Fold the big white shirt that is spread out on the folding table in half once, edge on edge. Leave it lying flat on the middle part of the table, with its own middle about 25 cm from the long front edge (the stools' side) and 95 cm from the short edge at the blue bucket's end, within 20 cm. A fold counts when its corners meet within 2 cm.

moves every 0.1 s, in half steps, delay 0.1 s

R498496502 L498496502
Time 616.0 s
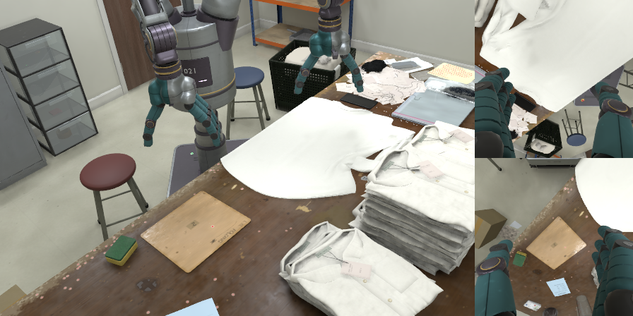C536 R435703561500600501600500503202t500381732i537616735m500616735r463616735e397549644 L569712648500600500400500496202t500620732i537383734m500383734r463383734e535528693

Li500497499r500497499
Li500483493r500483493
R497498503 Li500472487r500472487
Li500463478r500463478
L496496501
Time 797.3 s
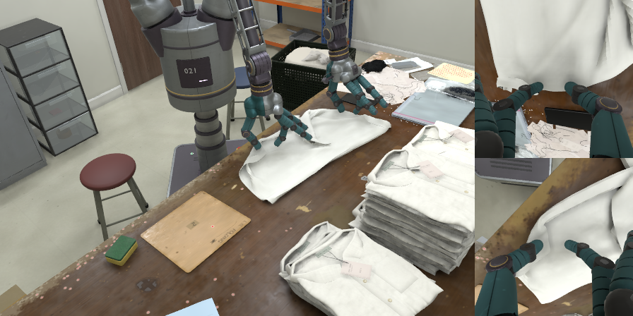C536 R507759626504600500599496512052t500459731i537664707m500539735r463664707e469576674 L598762682517597481435525572052t500541731i537336706m500461734r463336707e571566692

R497468503
R497470503
R498472500
R500482502
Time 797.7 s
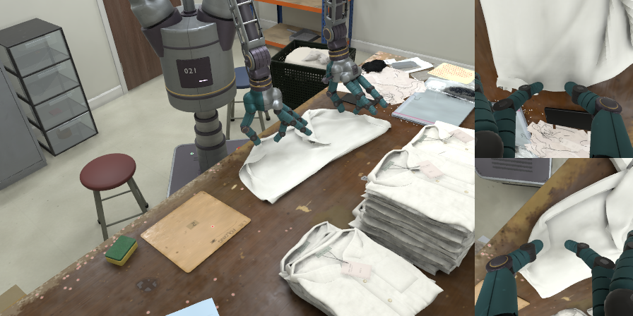C536 R507753626504600500599496512052t500459731i537664707m500539735r463664707e468572676 L598762682517597481435525572052t500541731i537336706m500461734r463336707e571566692

Lt500502501
hold
hold
R494498493499506496500
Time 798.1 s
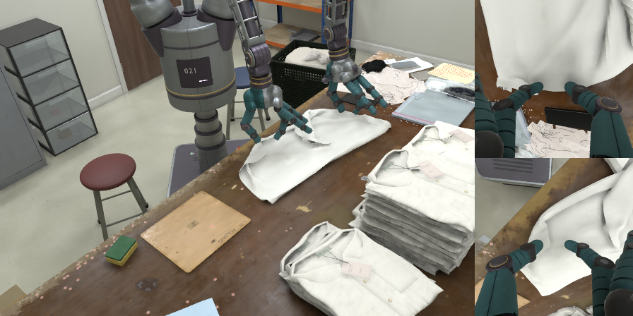C536 R507752626503600500599497512052t500459731i537664707m500539735r463664707e467571676 L598762682517597481435525572051t500541732i537336706m500461734r463336707e571566692

R489498486499514494500
R485500481498522490500
R485502479499524488500 L498498500t500503501
R485502477499526486500
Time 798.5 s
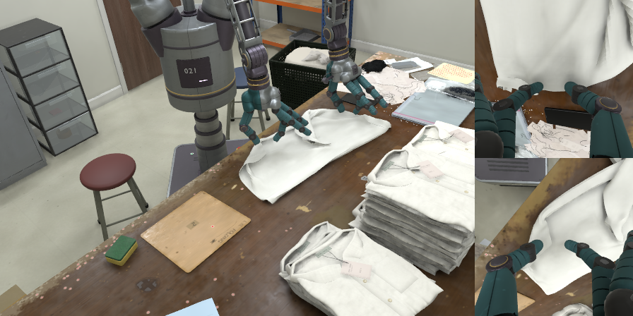C536 R506752624507600499600493504052t500459731i537664707m500539735r463664707e465570674 L598761682517597481435525572051t500541732i537336706m500461734r463336707e571566692

R484502475499526486500
R483502477497528488500 Lt500502501
R485502477497528488500
R485502477499526488500
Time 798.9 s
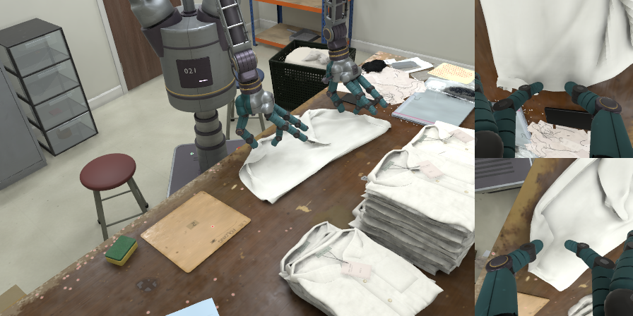C536 R504753618515599496598484484052t500459731i537664707m500539735r463664707e458569666 L598761682517597481435525572052t500541732i537336706m500461734r463336707e571566692

R485504477499524486500
R485512479497522488500
R489520486498518490500
R494526493499510494500 L498500502
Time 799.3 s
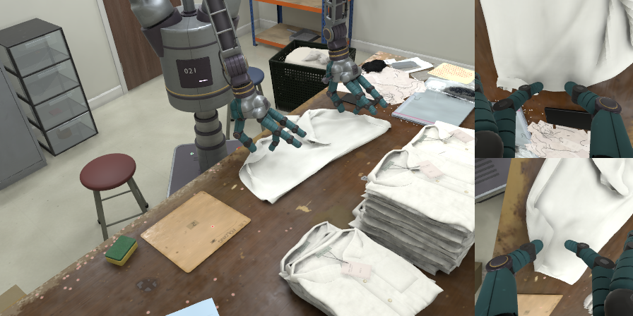C536 R501755613522597491591476467052t500459731i537664707m500539735r463664707e449569657 L598761682517597481435525572052t500541732i537336706m500461734r463336707e571566692

R498526498
R498516502
hold
R500494502
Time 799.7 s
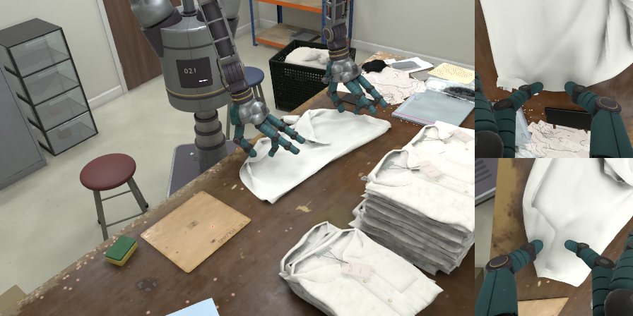C536 R501760612524597490589474463052t500459731i537664707m500539735r463664707e447574653 L598761682517597481435525572052t500541732i537336706m500461734r463336707e571566692

R505496503t500500501
R509496504
R512498506 Lt500503501
R511496504
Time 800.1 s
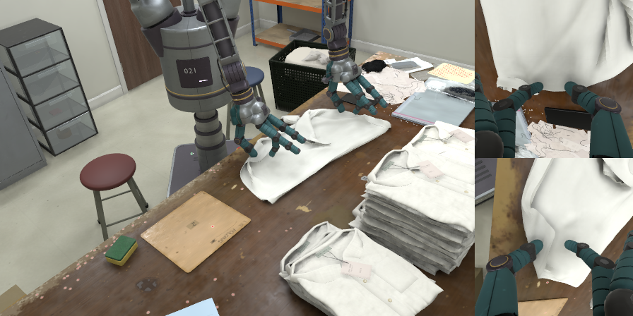C536 R502760612524597490589474463052t500458732i537664707m500539735r463664707e447574653 L598761682517597481435525572052t500541732i537336706m500461734r463336707e571566692

R509496504
R509496504
R509496504
hold
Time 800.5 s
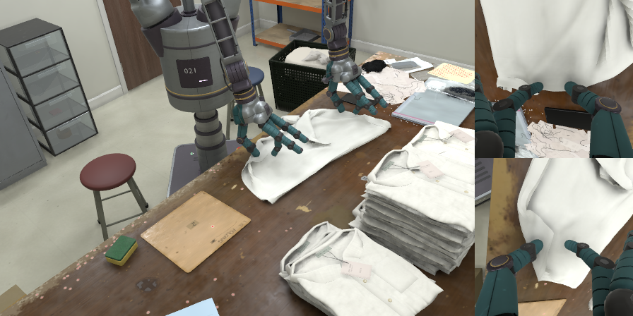C536 R504760613524597490589474463052t500459732i537664707m500539735r463664707e449574655 L598761682517597481435525572052t500541732i537336706m500461734r463336707e571566692

hold
hold
R499498504
R504496507
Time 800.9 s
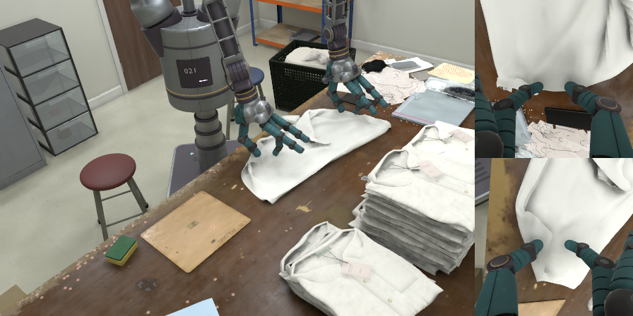C536 R505760613524597490589474463052t500459732i537664707m500539735r463664707e450574655 L598761682517597481435525572052t500541732i537336706m500461734r463336707e571566692

R505496511 Lt500503500
R504496509
R501498506
hold
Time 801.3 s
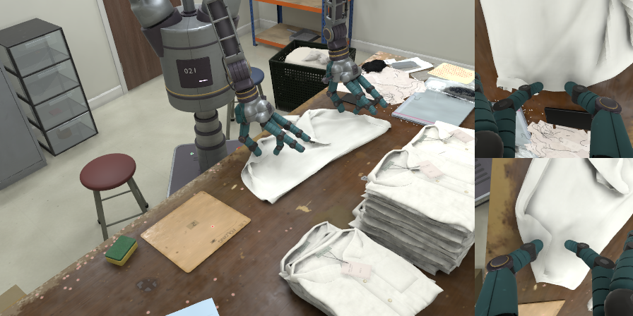C536 R506760614524597489589474463052t500459732i537664707m500539735r463664707e451574656 L598761682517597481435525572052t500541732i537336706m500461734r463336707e571566692

R498492502
R498488502
R498482502
R498480502 Lt500502501
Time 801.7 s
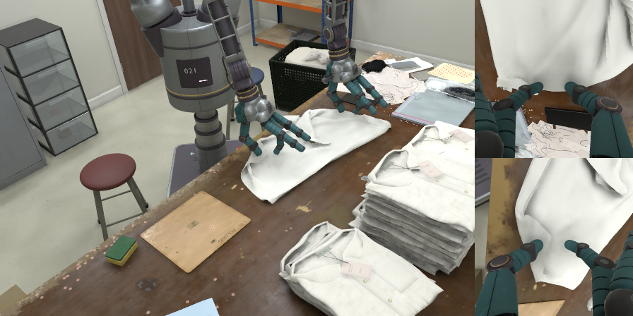C536 R506759614524597489589474463052t500459732i537664707m500539735r463664707e451574656 L598761682517597481435525572052t500542731i537336706m500461734r463336707e571566692

R498472500
R498466502
R498462502e512478524
R498464502
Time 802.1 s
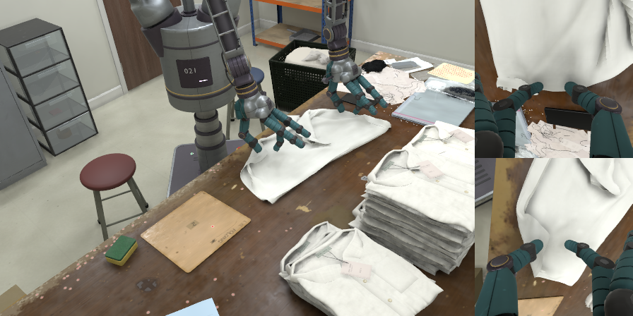C536 R506755614524596489589474463052t500459732i537664707m500539735r463664707e450570658 L598761682517597481435525572052t500541732i537336706m500461734r463336707e571566692

R498476500
hold
hold
hold
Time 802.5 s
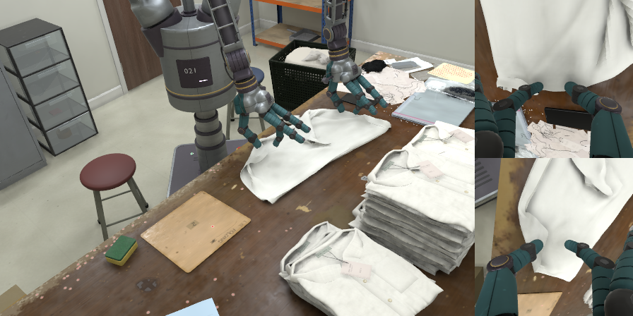C536 R506750614524597490589474463052t500459732i537664707m500539735r463664707e450566661 L598761682517597481435525572052t500541732i537336706m500461734r463336707e571566692

L498484502t500502501
L500468500
L509450496
L518442488t500499500
